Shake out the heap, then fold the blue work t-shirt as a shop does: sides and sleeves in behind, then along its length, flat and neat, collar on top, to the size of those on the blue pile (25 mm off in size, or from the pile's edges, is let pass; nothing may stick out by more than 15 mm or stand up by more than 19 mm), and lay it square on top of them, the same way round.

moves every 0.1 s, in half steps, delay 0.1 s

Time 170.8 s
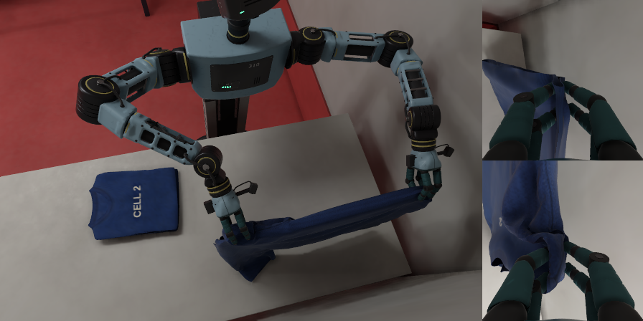C568 R512718289538559429507422438000t518492632i519507633m481507632r481495632e423671361 L643718320516559421514419443000t519505632i519490632m481500629r481514630e635703438

R484554555 L484554557508502503500
R484554555506498500500 L484554557508502505500
R484554555506500502500 L484554557506502504500
R484552557506500502500 L484554557508502505500
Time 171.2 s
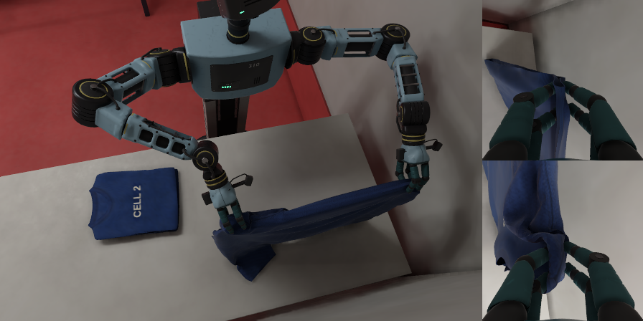C568 R510726297539561431507424436000t518492632i519507633m481507632r481495632e418675361 L641726328515562423515421440000t519505632i519490632m481500629r481514630e635705446

R484552557508500503500 L484554557
R484552555 L484554557508504503500
R484554555506498502500 L484554557508504503500
R484556555506498502500 L484554557508502505500
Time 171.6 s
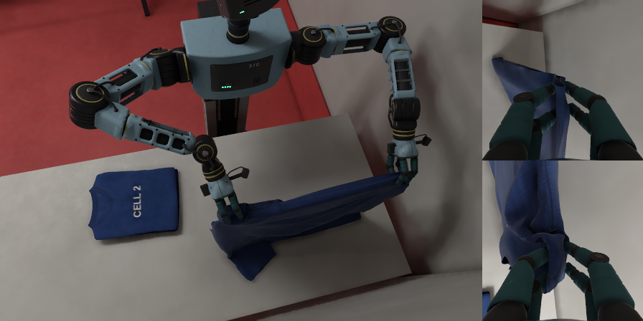C568 R508735306538564433508426433000t518492632i519507633m481507632r481495632e415679361 L639735337513564425515424437000t519505632i519490632m481500629r481514630e634705455

R484554555506500500500e482536495 L484554557508502505500e487508545
R484554555508500501500 L484554555506502504500
R484552555 L484554555506502504500
R484554557506500502500 L484554555506502504500
